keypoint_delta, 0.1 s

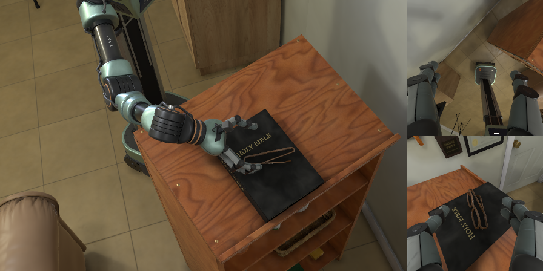R 18 971 620, 82 57 6, -3 15 -99, 96, tips 0 -57 146, 12 56 147, -12 56 147. L 318 870 1252, 0 100 0, -49 0 -87, 126, tips 0 75 145, 12 -74 147, -12 -74 147. Camera 2176, -9 82 56, 99 11 0

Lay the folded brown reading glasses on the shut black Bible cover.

R477469514499499504500500495t500500500i500500500m500500500 L500500500
